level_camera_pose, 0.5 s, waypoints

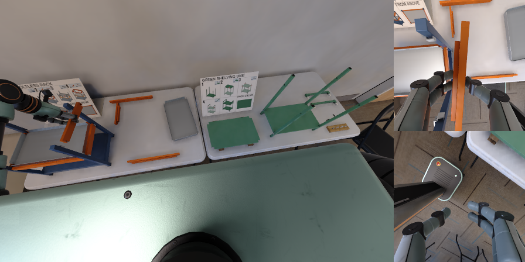R 230 720 49, -6 100 -4, 71 7 71, 31, tips 0 -25 145, 12 23 146, -12 23 146. L -570 525 291, -1 99 16, 100 1 3, 15, tips 0 15 145, 12 -17 147, -12 -17 146. Base. Camera 929, 0 91 42, 100 0 0
R558680262494600496571507571031t500500500i500500500m500500500 L358631323499599516600501503015t500500500i500500500m500500500 B500500500

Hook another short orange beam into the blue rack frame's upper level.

Ri500501500m500501500 L355629322498599516600501507001t500477489i500521491m500520491
